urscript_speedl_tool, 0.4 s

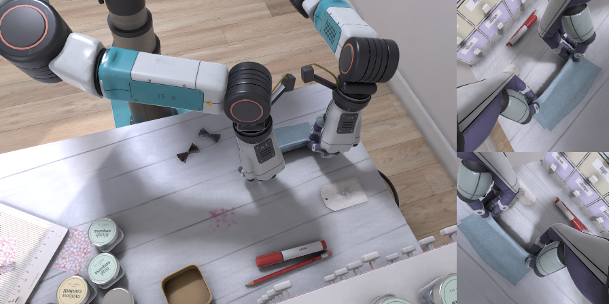R 91 627 329, -13 91 40, 50 41 -76, 0, tips 16 40 122, 22 53 121, 4 51 124, -13 48 119, -28 50 106. L 214 626 381, -12 91 41, -7 -42 91, 0, tips 16 -46 119, 22 -60 122, 4 -56 122, -12 -54 120, -28 -56 107. Camera 1405, 4 88 48, 100 -5 0

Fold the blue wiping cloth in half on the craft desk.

speedl(in_tool([-0.001, 0.003, -0.004, 0.00, 0.00, 0.00]), a=5) # right
rq_move(255) # right
set_thumb([-0.001, -0.012, 0.004]) # right
set_index([0.000, 0.008, 0.003]) # right
set_middle([-0.001, 0.008, 0.002]) # right
set_ring([0.000, 0.008, 0.001]) # right
set_little([-0.001, 0.006, 0.000]) # right
speedl(in_tool([-0.001, -0.005, -0.003, 0.00, 0.00, 0.00]), a=5) # left
rq_move(255) # left
set_thumb([-0.001, 0.009, 0.005]) # left
set_index([0.001, -0.005, 0.003]) # left
set_middle([0.000, -0.005, 0.001]) # left
set_ring([-0.001, -0.005, 0.000]) # left
set_little([0.000, -0.003, 0.000]) # left
